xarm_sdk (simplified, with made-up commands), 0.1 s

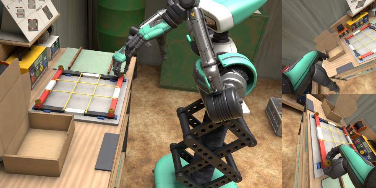R 474 -166 922, 1 -1 -100, 72 70 0, 30, tips 15 25 124, 24 69 125, 7 69 125, -10 40 66, -22 39 59. L 413 323 1268, 0 0 -100, -100 0 0, 96, tips 15 12 123, 21 -106 124, 4 -106 125, -13 -107 122, -28 -104 102. Base. Camera 519 1203 1701, -10 -83 -55, -99 6 9
right.set_servo_cartesian([474.2, -166.2, 921.8, -179.9, 0.7, 134.2])
right.set_gripper_position(262)
right.move_thumb(14.6, 24.6, 124.2)
right.move_index(23.6, 69.3, 124.9)
right.move_middle(6.6, 69.1, 125.0)
right.move_ring(-9.8, 40.1, 65.6)
right.move_little(-21.5, 38.8, 59.5)
left.set_servo_cartesian([412.6, 323.2, 1268.1, -179.9, -0.2, -90.0])
left.set_gripper_position(850)
left.move_thumb(15.0, 12.0, 123.1)
left.move_index(21.1, -105.7, 124.2)
left.move_middle(4.0, -106.2, 125.3)
left.move_ring(-12.5, -106.9, 121.5)
left.move_little(-28.1, -104.4, 102.2)
base.move(0.0, 0.0, 0.0)

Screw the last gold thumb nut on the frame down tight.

right.set_servo_cartesian([475.6, -167.0, 921.3, -179.7, 0.5, 153.5])
right.set_gripper_position(260)
right.move_thumb(14.7, 24.4, 124.3)
right.move_index(23.6, 69.4, 124.9)
right.move_middle(6.5, 69.0, 124.9)
right.move_ring(-9.8, 39.8, 65.5)
right.move_little(-21.0, 39.1, 59.5)
left.set_servo_cartesian([412.8, 323.1, 1268.1, -179.9, -0.2, -90.0])
base.move(0.0, 0.1, 0.0)
